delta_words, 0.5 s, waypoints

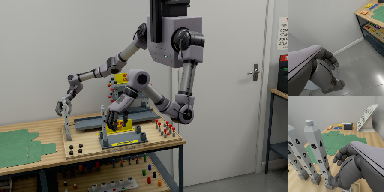R -550 764 2054, 19 76 -62, -96 0 -28, 37, tips 15 21 124, 23 73 126, 5 73 125, -11 40 66, -27 38 60. L -132 553 1315, 0 100 0, 88 0 47, 38, tips 15 -21 124, 23 -73 125, 5 -73 125, -13 -74 122, -34 -74 109. Base. Camera 1738, -1 31 95, 100 4 0

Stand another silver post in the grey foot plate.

R right 7 near 25 tipaway 0 close 8t500505500i499495500m500495500r500500500l500500500 L right 0 open 1t500501500i500500500m500500500r500500500l500500500 B500500500
